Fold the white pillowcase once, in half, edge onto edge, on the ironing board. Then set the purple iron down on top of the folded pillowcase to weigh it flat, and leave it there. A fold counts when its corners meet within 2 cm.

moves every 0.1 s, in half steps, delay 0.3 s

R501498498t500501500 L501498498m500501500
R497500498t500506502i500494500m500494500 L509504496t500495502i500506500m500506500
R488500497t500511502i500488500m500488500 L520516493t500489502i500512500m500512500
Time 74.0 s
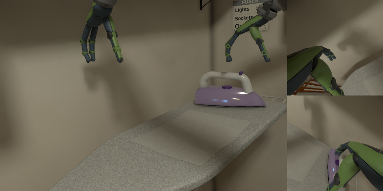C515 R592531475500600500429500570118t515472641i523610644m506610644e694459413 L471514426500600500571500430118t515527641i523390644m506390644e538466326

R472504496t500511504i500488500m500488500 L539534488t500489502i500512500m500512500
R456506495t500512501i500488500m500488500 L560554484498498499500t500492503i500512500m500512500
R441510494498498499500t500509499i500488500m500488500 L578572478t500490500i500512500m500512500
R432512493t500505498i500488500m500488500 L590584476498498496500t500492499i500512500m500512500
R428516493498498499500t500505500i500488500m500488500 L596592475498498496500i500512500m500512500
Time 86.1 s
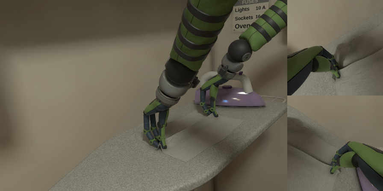C515 R560579473505600495428507569000t514534646i523548643m506551644e653466440 L507579418504600496572494431000t515466646i523451643m506452643e545463329

R527428474504500505500 L527430474502500504500
R529420470506500506500 L530420471504500505500
R531416470506500506500 L531414470504500505500
R531414470506500506500 L530412469504500505500
R531414470 L531414470
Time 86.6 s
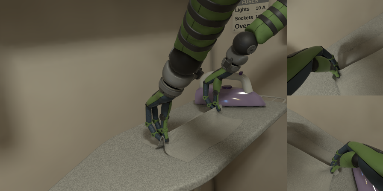C515 R564570470503600497428504569000t514535647i523549643m506550644e662462434 L510570415502600498572497431000t515466646i523451643m506452643e549460319

R530418471 L530418471
R528422472 L528424472
R524430475 L526432476
R519444479 L521444480
R516458484 L516458484
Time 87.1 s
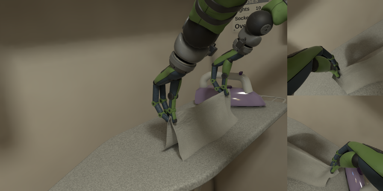C515 R569553464500600500428500569000t514535647i523549643m506550644e675459426 L516553409500600500572500431000t515466646i523451643m506452643e553458304

R510476490 L509474492
hold
L502494497
hold
hold
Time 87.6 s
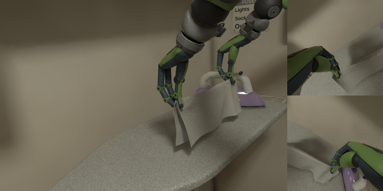C515 R572544461500600500428500569000t514535647i523549643m506550644e680458422 L519544406500600500572500430000t515466646i523451643m506452643e555458298

hold
hold
hold
hold
hold
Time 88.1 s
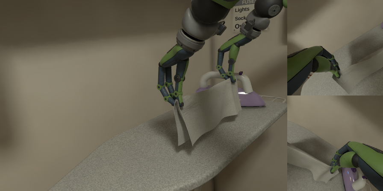C515 R573544461500600500428500569000t514535647i523549643m506550644e680458422 L519544406500600500572500430000t515466646i523451643m506452643e555458298

hold
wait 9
R503498499502504501500
R503496499502510501500
R501496498500518500500
R501498498500526500500
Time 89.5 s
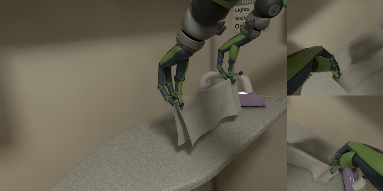C515 R573544461500600500428500569000t514535647i523549643m506550644e680458422 L519544406500600500572500430000t515466646i523451643m506452643e555458298

R500498500500530500500
R501498498502532501500
R501498498502528501500
R501498498500520500500
R503498499500512500500
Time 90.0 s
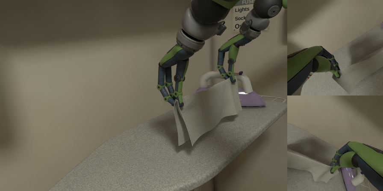C515 R573544461500600500439500579000t514535647i523549643m506550644e678458423 L519544406500600500572500430000t515466646i523451643m506452643e555458298

hold
hold
R501498498
hold
hold
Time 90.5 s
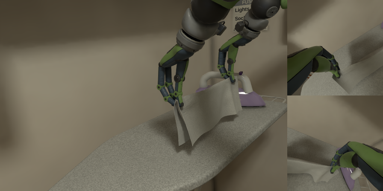C515 R573544461500600500448500586000t514535647i523549643m506550644e677458423 L519544406500600500572500430000t515466646i523451643m506452643e556458298

hold
R498502503500498500500 L496502502
R493504508500494500500 L493504508
R488508514498488499500 L485508514
R482510519498484499500 L480510518498500499500
R478512522497482498500 L478512522499500497500
R474514524498480499500 L477514524498500496500
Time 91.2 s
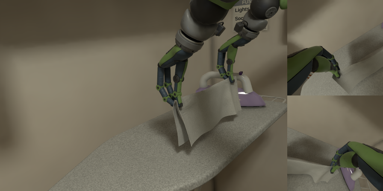C515 R571545462500600500446500584000t514535647i523549643m506550644e676458424 L518545407500600500572500431000t515466646i523451643m506452643e555458300

R474514524498480499500 L476514525
R474516524498480499500 L474516524
R474516524497478498500 L472516525498500499500
R473518526497480498500 L472518525498500499500
R468522532497484498500 L468522532498500496500
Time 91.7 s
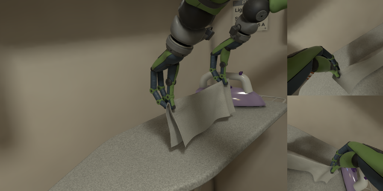C515 R566548467502600498435502576000t514536647i523549643m506550644e671459428 L513548412502600498572497431000t515466646i523451643m506452643e552458307

R462528538496492495500 L462528538496500495500
R453536545494496494500 L453534545494500494500
R450540547494498494500 L450540547494500494500
R450546550494500494500 L450546547494500494500
R451550548492500493500 L450550547493500492500
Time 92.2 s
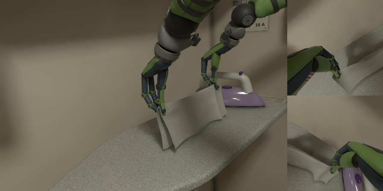C515 R559553474505600495428507570000t514536647i523549643m506550644e663462434 L506553419505600496572494431000t515466646i523451643m506452643e548460317

R453554545493500492500 L453554545493500492500
R454556543493500492500 L454556543492500491500
R458556540493500492500 L458558540492500493500
R462556538492500493500 L459556539492500493500
R464554534494500494500 L464554534494500494500
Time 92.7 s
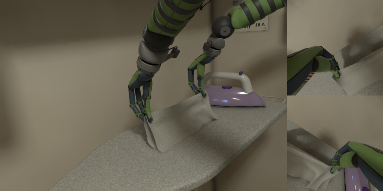C515 R550563483510599490429514569000t514536647i523549643m506550644e648469444 L496563428510599490571486431000t515466646i523451643m506452643e540466332

R466550531 L466550531
R470544529498500496500 L472544528498500496500
R473536526 L474538524
R477528524 L477528524
R482520519 L480520518
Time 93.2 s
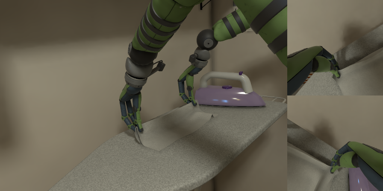C515 R543574490514598486430520568000t514536647i523549643m506550644e637477451 L489574435514598486570480432000t515466646i523451643m506452643e533474344

R489512512t502516498i498491496m500496497 L487512511t501483498i498509495m500503497
Rt501499500i499503499m500504499 L493504505t500500501i499497499m500494499
Rt501487500i500511500m501510499 Lt499512500i500489500m500488500
Rt501484500i500511500m501510500 Lt499515500i500489501m500488501
Lt500513499
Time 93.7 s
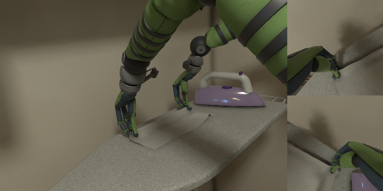C515 R539578494515598486430521568000t514536647i523550643m506551644e633482454 L485578439515598486570479432000t515465647i523449643m506450643e530478348

Rt500495500 Lt500504500i500498501m500498501
hold
Rt500501500 Lm500501500
Ri500499500 Li500500499
hold
hold
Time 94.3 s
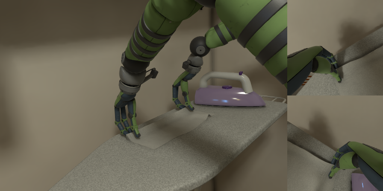C515 R539578494515598486430521568024t515521647i523560643m507561644e633482454 L485578439515598486570480432024t515479647i523439643m506439644e530478348

hold
R501496498 L501496498
R500484500501500503500 L500484500502500501500
R497470501502500504500 L499470502502500504500
R495448504506500506500e516488496 L495448504506500506500
R494434503508500509500 L495434504508500509500
R494432506508500509500 L494434503508500509500
R495444504507500508500 L495444504507500508500
R496464502504500505500 L498464503504500505500
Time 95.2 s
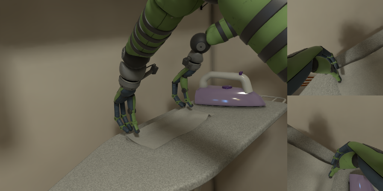C515 R538572495512599488429517568024t515521647i523560643m507561644e635480453 L484572440512599488571483432025t515479647i523439643m506439644e532476346

hold
R501492498502500501500
hold
hold
hold
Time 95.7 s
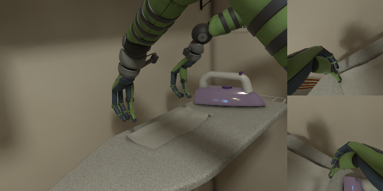C515 R537565496509599491429512569024t515521647i523560643m507561644e637477452 L483565440509599491571488431025t515479647i523439643m506439644e534474344

R512500491t500499500i500502500m500501500 L512500491502500501500t500501500i500499501m500499500
R525504477502502501500 L527504486503500502500
R547510458503502502500 L551510472504502505500i500499500
R564514442504502505500 L572516463506502506500
R580522431504502505500t500499500 L587522453506502506500
